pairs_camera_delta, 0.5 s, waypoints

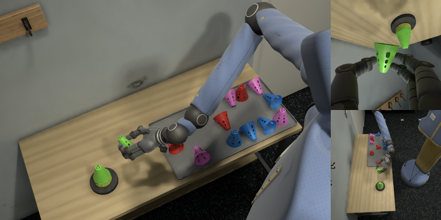R -157 137 1616, -77 19 61, -32 72 -62, 38, tips 0 -34 176, 15 32 178, -15 22 178. Base. Camera 1570, -8 -59 -80

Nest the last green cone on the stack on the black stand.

position x=-119 y=+66 z=-20 rotation rx=+13.9 ry=-28.5 rz=+3.4 grip=-15 thumb thumb_x=+0 thumb_y=+8 thumb_z=-2 index index_x=+0 index_y=-7 index_z=-2 middle middle_x=+0 middle_y=-7 middle_z=-2 | base forward=+0 left=+0 turn_left=+0.0
